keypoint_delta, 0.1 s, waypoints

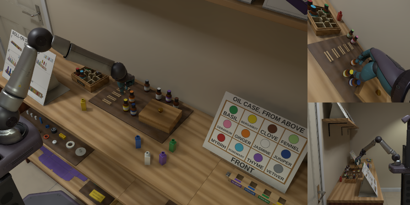R -140 1060 1270, 0 100 0, 21 0 98, 28, tips 15 25 124, 24 68 126, 7 69 126, -10 40 66, -21 40 59. Base. Camera 1207, 1 67 74, 100 -2 0

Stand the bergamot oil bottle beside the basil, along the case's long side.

R509520487501500498503500506t500500500i500500500m500500500r500500498l500500499 B500500500
